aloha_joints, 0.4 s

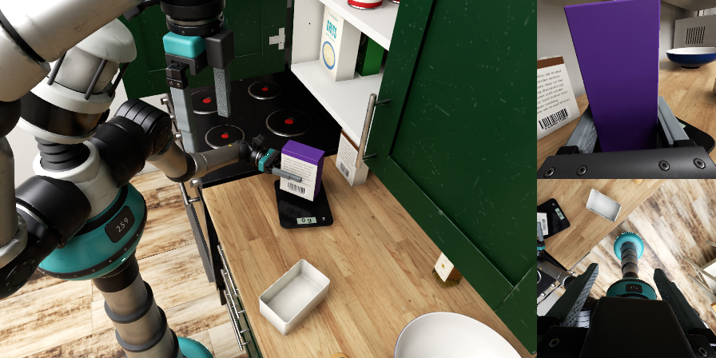R joints 163 -3 -122 56 -13 111 -128, 274 48 1547, 0 0 -100, 0 -100 0, 80. L joints -14 25 64 56 -62 77 -106, 266 549 1033, 100 -9 0, -9 -100 1, 54. Torso joints 438. Camera 525 -325 1862, -29 67 -69, 92 40 1
[-0.245, 0.444, 1.116, 0.970, -1.078, 1.347, -1.850, 0.68, 2.845, -0.059, -2.138, 0.980, -0.233, 1.937, -2.237, 1.00, 0.438]

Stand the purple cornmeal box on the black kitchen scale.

[-0.226, 0.460, 1.109, 0.898, -1.074, 1.368, -1.899, 0.60, 2.847, -0.057, -2.138, 0.984, -0.233, 1.936, -2.237, 1.00, 0.438]
